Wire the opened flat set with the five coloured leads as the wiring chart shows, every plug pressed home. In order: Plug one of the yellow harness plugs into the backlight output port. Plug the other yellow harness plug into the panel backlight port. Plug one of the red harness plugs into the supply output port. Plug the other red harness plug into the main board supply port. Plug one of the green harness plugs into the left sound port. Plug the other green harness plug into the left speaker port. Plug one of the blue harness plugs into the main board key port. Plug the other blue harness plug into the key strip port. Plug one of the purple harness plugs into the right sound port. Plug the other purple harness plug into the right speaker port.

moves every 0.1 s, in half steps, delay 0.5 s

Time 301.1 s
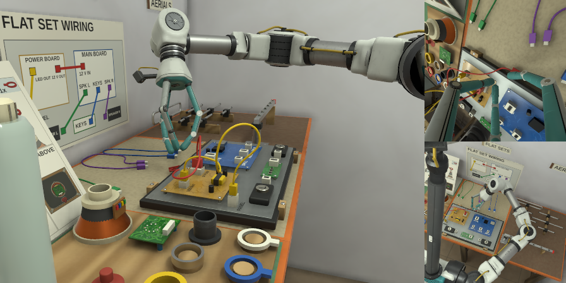C516 R480558436512589456544535583022t500492700i531518700m493504700e550503510

hold
hold
Rt500502500m501499500
hold
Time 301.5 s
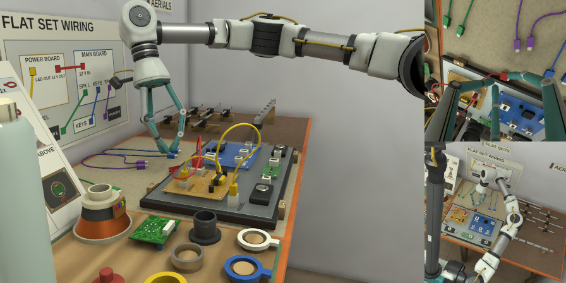C516 R475559438524594477549509587022t500492700i531518700m493504700e538497494

Rm501499500
hold
hold
hold
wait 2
